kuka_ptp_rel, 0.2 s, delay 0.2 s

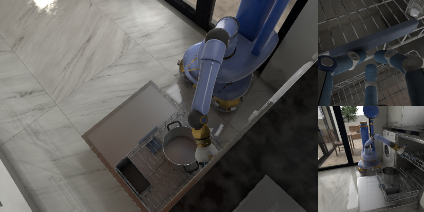R joints -21 48 12 62 44 34 51, 669 454 602, 34 73 -59, 67 -63 -40, 14, tips 0 -16 147, 12 7 146, -13 7 146. Torso joints 62. Camera 879 436 1574, -25 -34 -91, -74 67 -5

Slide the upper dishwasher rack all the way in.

PTP_REL {A1 -1.01, A2 0.75, A3 -0.69, A4 -1.59, A5 -0.53, A6 0.33, A7 1.27}
GRIP(15.9)
SET_thumb({thumb_x 0.0, thumb_y 1.1, thumb_z -0.7})
